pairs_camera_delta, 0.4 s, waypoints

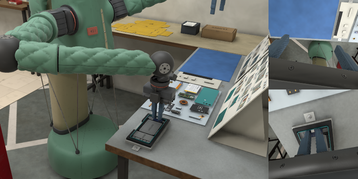R 86 98 1044, -3 89 46, 89 23 -39, 12. L 424 -406 1419, -3 88 46, -60 35 -72, 110. Camera 600, 3 -89 -46

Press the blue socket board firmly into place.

R: position x=+0 y=-3 z=-2 | L: rotation rx=+0.0 ry=+0.0 rz=+0.0
